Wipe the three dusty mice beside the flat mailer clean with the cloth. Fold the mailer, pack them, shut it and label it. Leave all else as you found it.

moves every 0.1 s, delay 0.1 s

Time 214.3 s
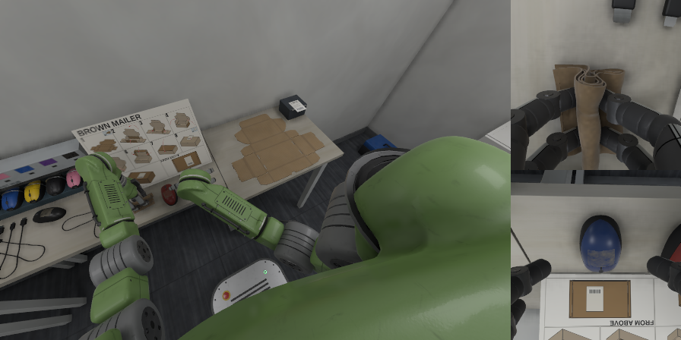C556 R442654339471581551413500450077t518457646i518549647m482594635r482429646e528619272 L380673327500600500449500586005t518504648i518482647m482487647r482508647e423618263

Lm500507499r500493499
Lt500489495i500514495m500514494r500486493
Lt500481490i500526488m500526486r500475485
Lt500475485i500534482m500535479r500467477
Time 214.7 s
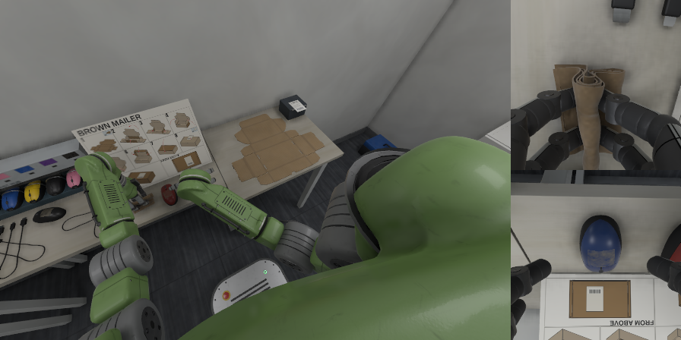C556 R442654339471581551413500450077t518457646i518549647m482594635r482429646e528619272 L381673327500600500449500586003t518502647i518483646m482488647r482506647e423618263

Lm500534480
L501502498
L502491498
L502477498
L502466499
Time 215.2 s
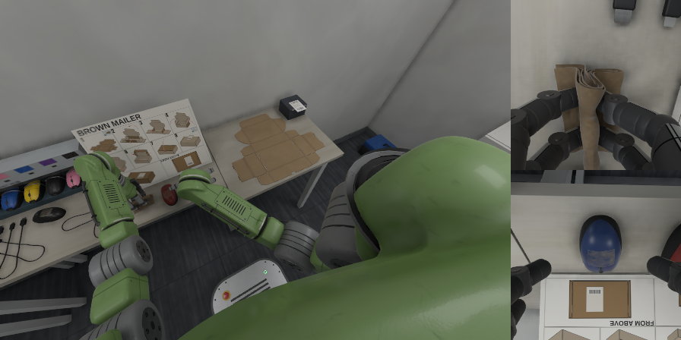C556 R443654339471581551413500450077t518457646i518549647m482594635r482429646e528619272 L381669326500600500449500586002t518501647i518483646m482488647r482506647e424617263

L503463499
L506464502500505500500
L510464505500512501500
L516470509500520502500
